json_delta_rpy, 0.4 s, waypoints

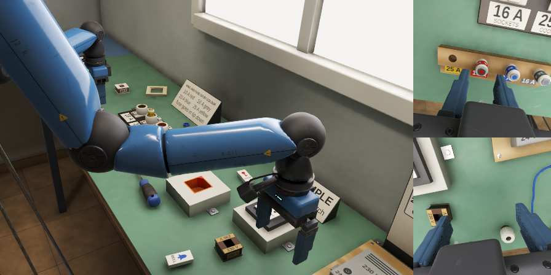R 487 -451 121, 0 0 -100, 0 -100 0, 94. L 411 380 90, 1 0 -100, 0 -100 0, 38. Base. Camera 73 -800 635, 48 72 -50, 84 -53 4

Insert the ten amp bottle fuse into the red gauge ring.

{"right": {"position": {"x": -0.3, "y": 0.2, "z": 0.2}}, "left": {"position": {"x": -0.2, "y": -0.1, "z": -44.2}}}
